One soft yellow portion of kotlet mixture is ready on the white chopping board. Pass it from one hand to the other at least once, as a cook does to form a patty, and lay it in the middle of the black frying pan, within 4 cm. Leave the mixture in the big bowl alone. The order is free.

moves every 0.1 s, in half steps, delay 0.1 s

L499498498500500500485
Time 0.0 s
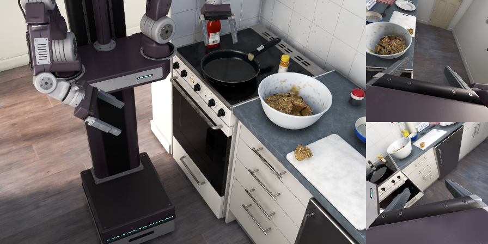C542 R451732512578562509502512401110e395637540 L539716608517564425406489469110e492632626

L505498491500498500500
L514498479500494500500
R499500498 L526494462502488499500
L537492446503484498500
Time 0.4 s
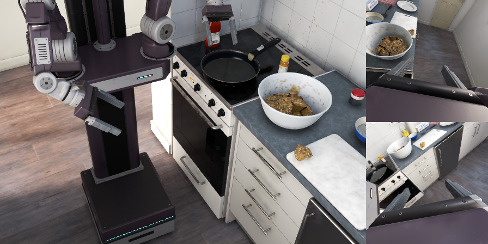C542 R451732512578562509502512401110e395637540 L542716605519564425407489466095e492632625

L549490429502478496500
L558490418500474497500
L563488411500472497500
L566486412501472494500
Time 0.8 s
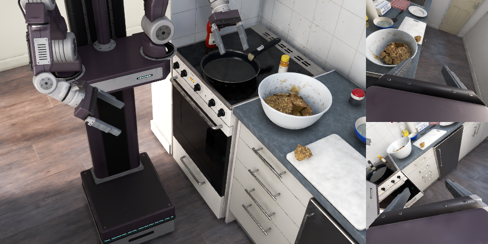C542 R451732512578562509502512401110e395637540 L553715589531565431413490452095e487630617

L566486412501472494500
L566486412501470494500
L566486412501470494500
L564484413501470494500
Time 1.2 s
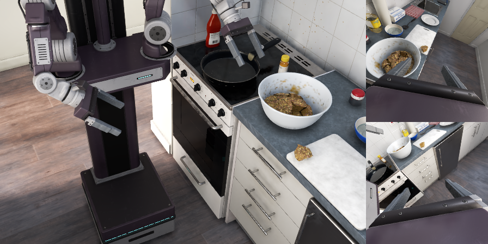C542 R451732512578562509502512401110e395637540 L567712570547565440425494435095e484629612

L564484413498472494500
L564484413498472494500
L562486417501472494500
L556484422502476496500
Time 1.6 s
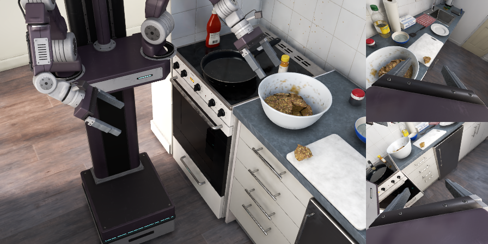C542 R451732512578562509502512401110e395637540 L581710551560564452440496420095e490630607

L549484429500478497500
R498498501 L547484436500480497500
L548484435502478499500
L552482430502478499500
